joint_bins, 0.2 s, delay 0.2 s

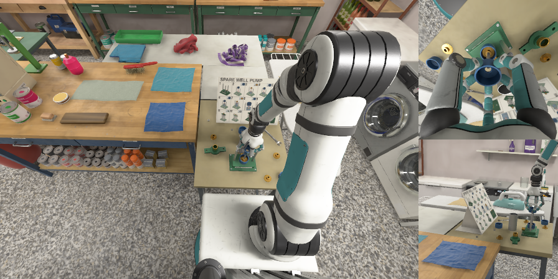R joints -1 24 131 -1 25 1, 447 4 177, 0 -1 -100, 100 1 0, 48, tips 0 -31 146, 29 -9 146, 18 26 146, -19 27 146, -32 -9 146. Torso joints 865. Base. Camera 11 189 938, 54 2 -84, 3 -100 0

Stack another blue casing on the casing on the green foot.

128 137 126 127 121 129 53 128 128 128 128 128 128 128 128 128 128 128 128 128 128 128 128 128 128 128
